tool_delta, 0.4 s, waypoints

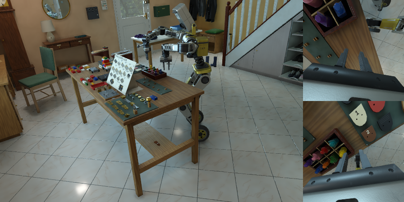R -101 659 2343, 0 100 0, -17 0 99, 34. L 87 688 2027, 0 100 0, 99 0 -11, 34. Base. Camera 1609, -4 45 89, 100 8 0

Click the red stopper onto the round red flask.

R499508498500500500500 L500500500 B500500500
